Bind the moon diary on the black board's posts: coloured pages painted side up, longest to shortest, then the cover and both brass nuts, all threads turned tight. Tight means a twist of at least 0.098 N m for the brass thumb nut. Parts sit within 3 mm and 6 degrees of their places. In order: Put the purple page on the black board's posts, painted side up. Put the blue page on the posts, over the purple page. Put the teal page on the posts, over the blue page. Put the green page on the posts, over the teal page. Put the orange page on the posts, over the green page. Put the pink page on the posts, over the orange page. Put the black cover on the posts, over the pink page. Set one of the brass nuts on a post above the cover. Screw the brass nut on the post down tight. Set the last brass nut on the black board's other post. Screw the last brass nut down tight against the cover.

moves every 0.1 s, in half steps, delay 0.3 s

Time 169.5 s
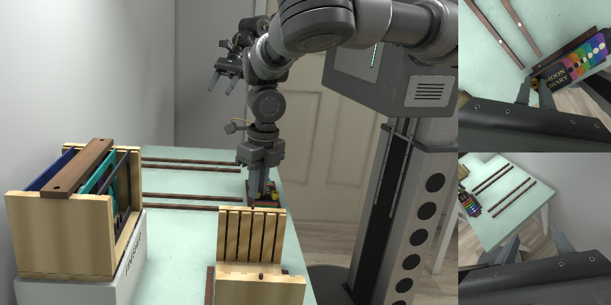C522 R492573566461571441416500554063e561513652 L519603438500600500579500561017e527502387

L500500500500518500500
L500500500500534500500
L500500500500542500500
L500500500500540500500e499488502
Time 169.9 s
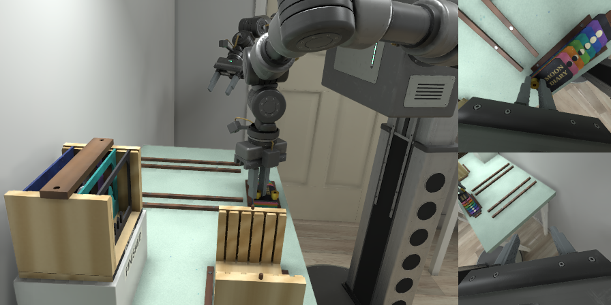C522 R492573566461571441416500554063e561513652 L519603438500600499585500553016e527502387

L500500500502526500500
hold
L500500498500502500500
hold
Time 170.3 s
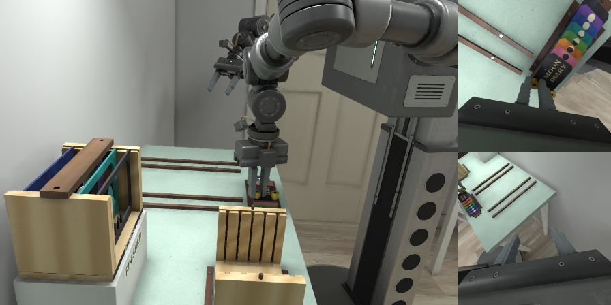C522 R492573566461571441416499554063e561513652 L519603438500600500596500528016e526500388

L500500500500504500500
L500500500500524500500
L500500500500542500500
L500500500500532500500
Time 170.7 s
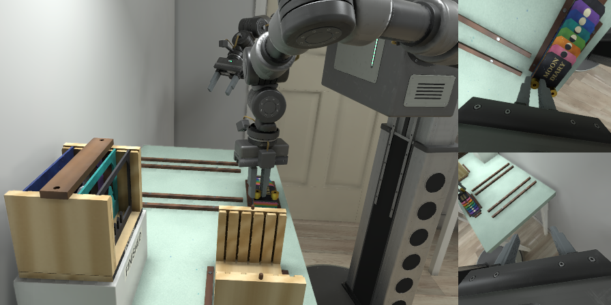C522 R492573566461571441416500554063e561513652 L519603438500600500597500525016e526500388

hold
hold
L500500500500502500511
hold
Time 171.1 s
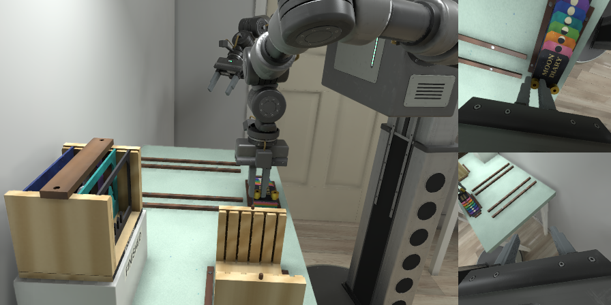C522 R492573566461571441416500554063e561513652 L519603438500600500600500506016e526500388

hold
hold
L500496500
L500474500
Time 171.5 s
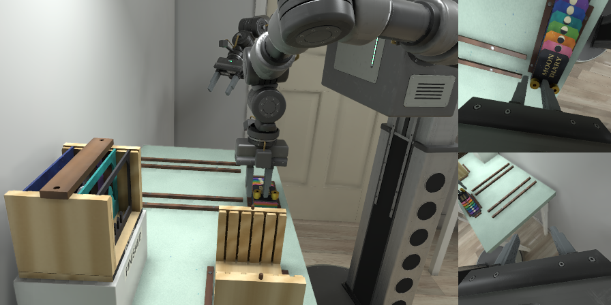C522 R492573566461571441416500554063e561513652 L519603438500600500600500505027e526500388

L501448496
L505428480
L510422458500500500533
L515426435
L517438418e570448425
